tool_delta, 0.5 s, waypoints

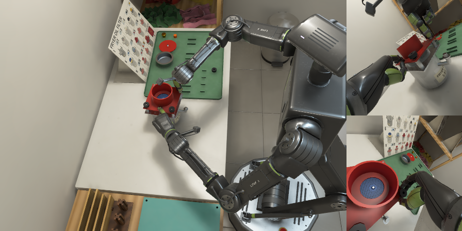R -85 1162 967, 1 100 0, -22 1 97, 25, tips 13 27 124, 24 66 125, 6 67 125, -9 40 63, -21 39 57. L -164 1213 809, -28 82 51, 40 58 -71, 0, tips 33 -78 95, 29 -110 121, 5 -40 64, -10 -38 58, -22 -37 55. Base. Camera 2087, -8 82 57, 100 9 0

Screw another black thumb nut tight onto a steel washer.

R498501500500500396483t502504500i500497500m500495500r500500503l500500502 L500503503499500500500t500499500i499506502m500500500r500500500l500500500 B500499500
